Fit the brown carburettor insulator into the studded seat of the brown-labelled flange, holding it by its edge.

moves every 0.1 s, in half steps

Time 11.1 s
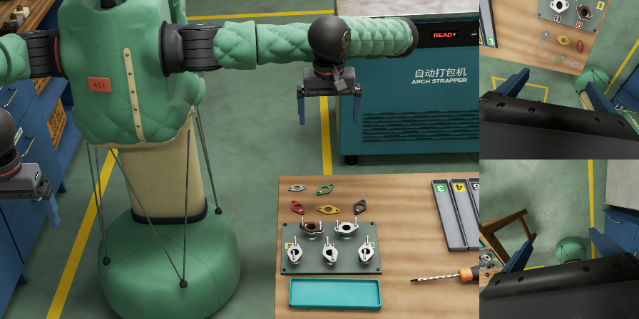C538 R379705472500600500400500507110e281669550 L531719558500600500400500507110e587719656

R497498503 L497496503500500500460
L494502492500492500460
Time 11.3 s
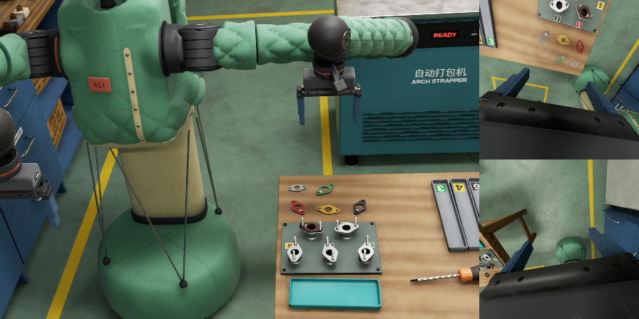C538 R379705472500600500400500507110e281669550 L531719558500600500400500506110e587719656

L487514472500478500460
L478526452500464500460
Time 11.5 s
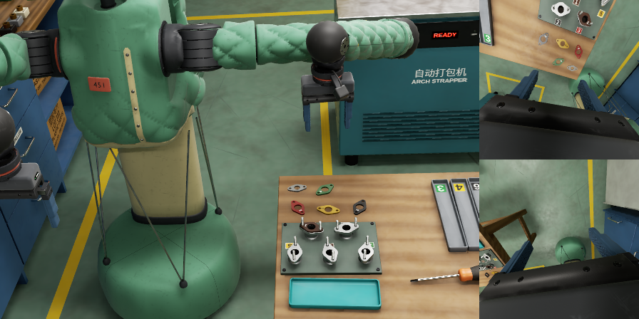C538 R379705472500600500400500507110e281669550 L530720555500600500400500499078e587718654

Re511506494 L472534435500454500464e498486439
L468538427498446499500e494480434
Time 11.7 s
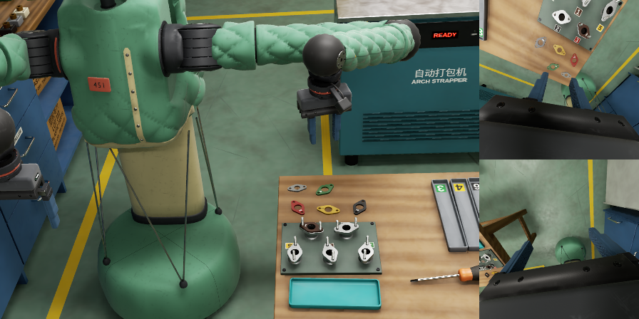C538 R379705471500600500400500507110e281669550 L527725546500600501402500478042e586716649

L465542419498438499500
L465548424498442499500
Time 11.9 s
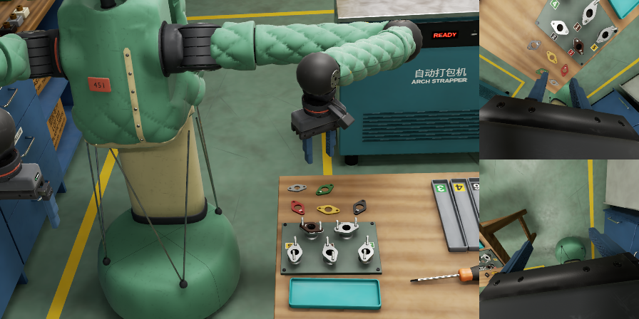C538 R379705471500600500400500507110e281669550 L523731537500600501410501455042e586713641

R497496503e511506494 L469550433497444500500e489458445
L475558441497444500500e488456453
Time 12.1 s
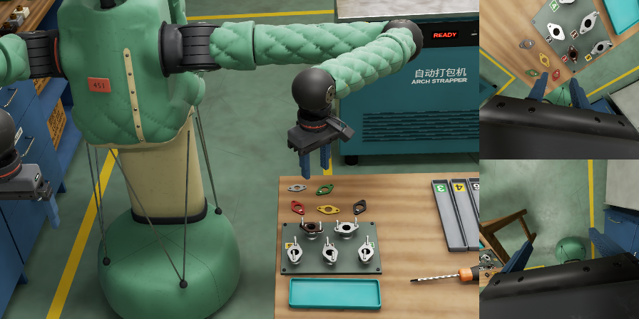C538 R379705471500600500400500507110e281669550 L520735531500600500418500443042e585710636

L476574436497432500500
L478586443500432500500
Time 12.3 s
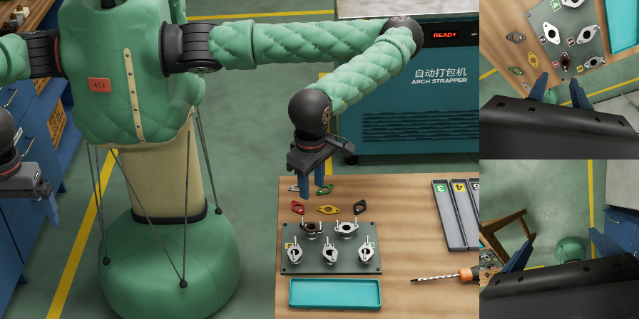C538 R379705472500600500400500507110e281669550 L517745524500600501437501422042e584706632

L488568471500454500500
R500498503 L494548492497468500500
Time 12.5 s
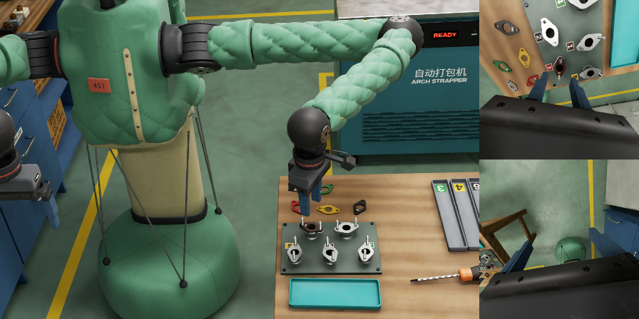C538 R380705471500600500400500507110e281669550 L517752521500600501449501414042e583704629

L497530500497478500500
L497516503497488500500
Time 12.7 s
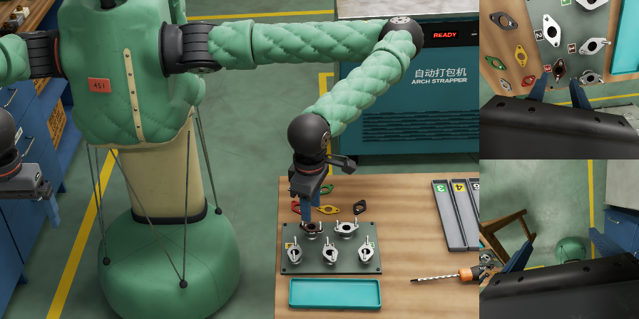C538 R379705472500600500400500507110e281669550 L517755521500600500456500410042e583705629

L496508502
L497502500500500500500
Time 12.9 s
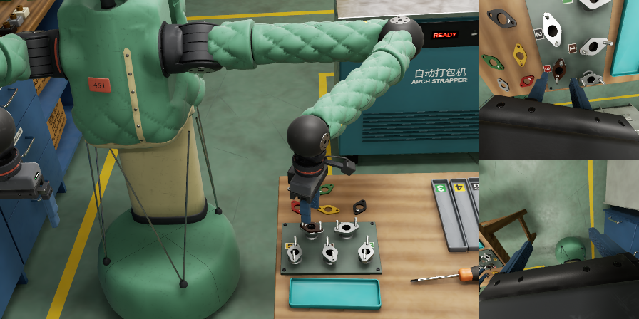C538 R379705472500600500400500507110e281669550 L517756521500600500456500410042e583705629

hold
hold
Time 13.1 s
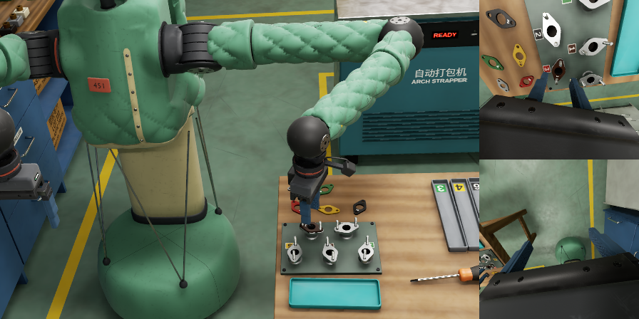C538 R379705471500600500400500507110e281669550 L517756521500600500456500410042e583705629

hold
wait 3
L497494503
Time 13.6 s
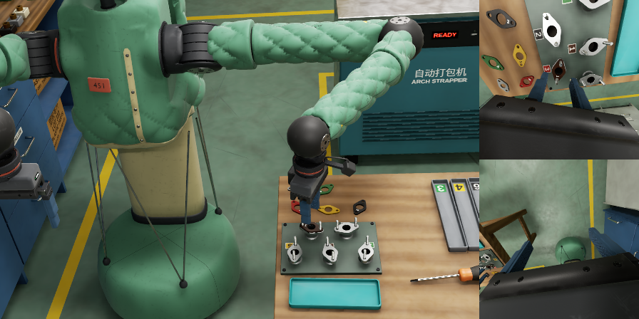C538 R379705471500600500400500507110e281669550 L517756521500600500456500410042e583705629

L496494505
hold
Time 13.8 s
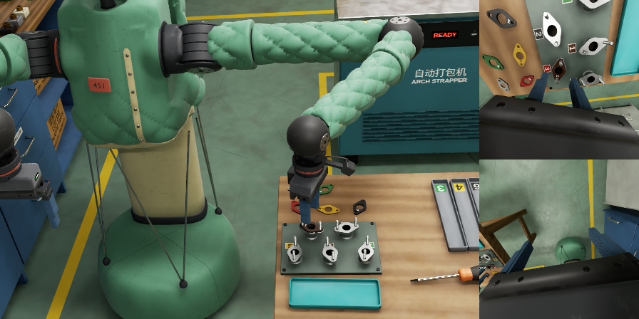C538 R379705471500600500400500507110e281669550 L516756521500600500456500410042e583705629

hold
hold
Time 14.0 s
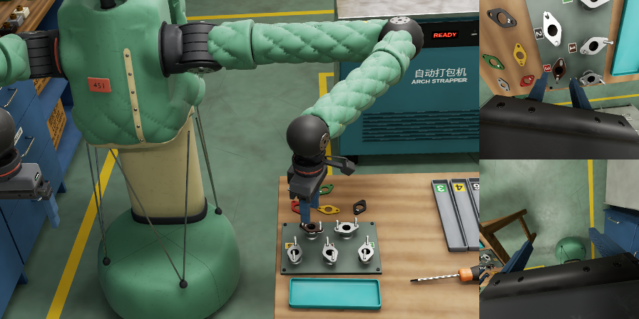C538 R379705471500600500400500507110e281669550 L516756521500600500456500410042e583705629

L500504503
L500512503500498500500
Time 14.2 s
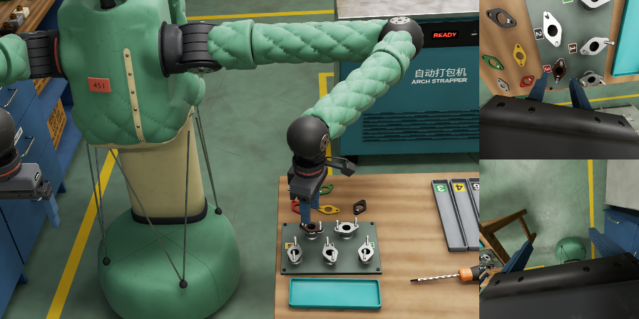C538 R379705471500600500400500507110e281669550 L517757522500600500456500410042e583705629

L500514503
L500514503
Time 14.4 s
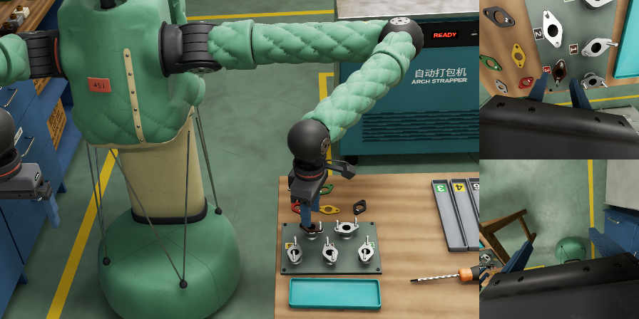C538 R379705471500600500400500507110e281669550 L517759522500600500457500410042e583706629

L500520503
L499524502
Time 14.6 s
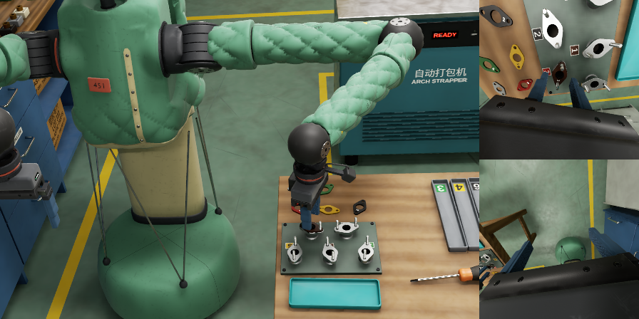C538 R379705471500600500400500507110e281669550 L517762522500600500457500410042e583706630

L497522503
L497514503
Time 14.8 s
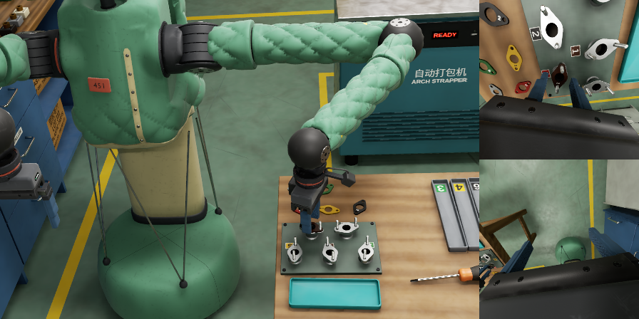C538 R379705471500600500400500507110e281669550 L517765522500600500457500410042e583707629

L499508502
L499502502
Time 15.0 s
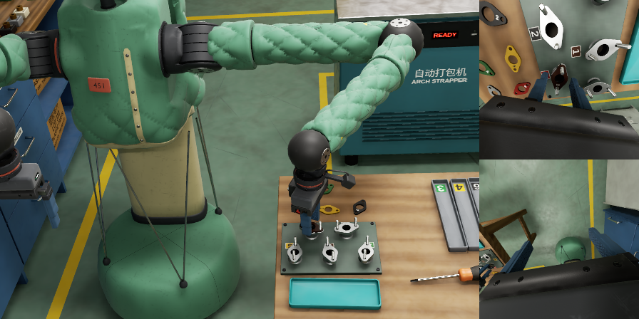C538 R379705471500600500400500507110e281669550 L517766522500600500457500410042e583707629

hold
hold
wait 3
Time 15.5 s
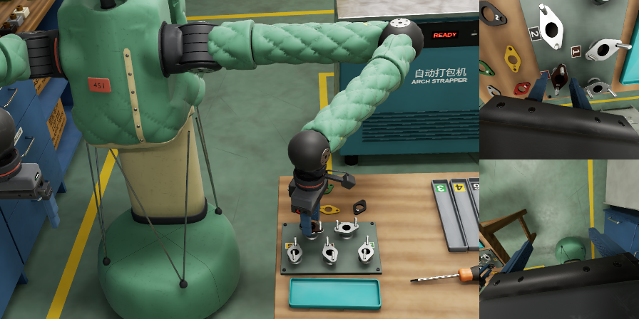C538 R379705471500600500400500507110e281669550 L517766522500600500457500410042e583707629

L499498502500494500490
L500498500500490500500
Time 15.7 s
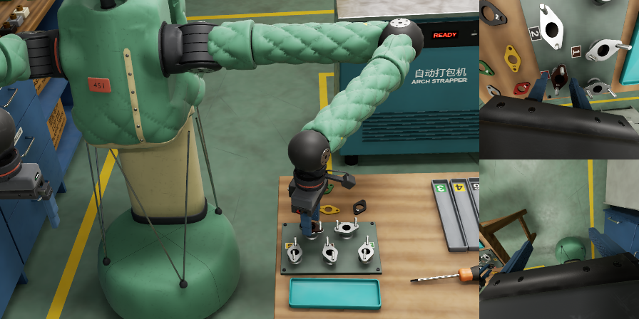C538 R379705471500600500400500507110e281669550 L517766522500600500459500409042e583707629

hold
L499498502
